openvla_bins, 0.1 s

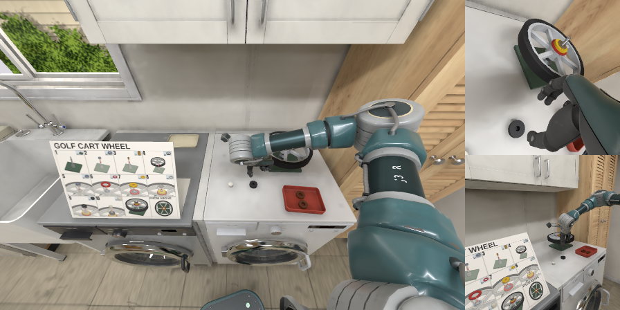R 102 63 642, 3 69 72, 77 -48 42, 53, tips 15 13 124, 24 81 126, 6 81 126, -10 40 66, -22 39 60. Base. Camera 1452, 0 -71 -71

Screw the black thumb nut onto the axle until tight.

127 136 133 128 128 128 143 128 128 128 128 128 128 128 128 128 128 128 128 128 128 128 128 128 128
